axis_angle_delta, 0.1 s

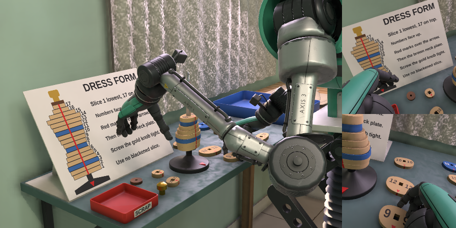R 332 -29 15, 7 39 -92, 98 -19 0, 30, tips 15 16 124, 15 78 126, 7 43 74, -10 40 66, -21 39 59. L 372 312 173, 1 -39 -92, -100 -1 0, 96, tips 15 12 123, 21 -106 124, 4 -106 125, -13 -107 122, -28 -104 102. Camera -295 1054 496, 60 -75 -27, -78 -62 -2

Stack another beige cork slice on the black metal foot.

right position: 0.0 0.0 -0.1; rotation: -0.63 0.54 -0.55 0.1; gripper: 1.3; thumb: 0.0 0.4 0.0; index: 0.0 -0.6 0.0; middle: 0.0 0.0 0.0; ring: 0.0 0.0 0.0; little: 0.0 0.0 -0.1
left position: 0.0 0.0 0.0
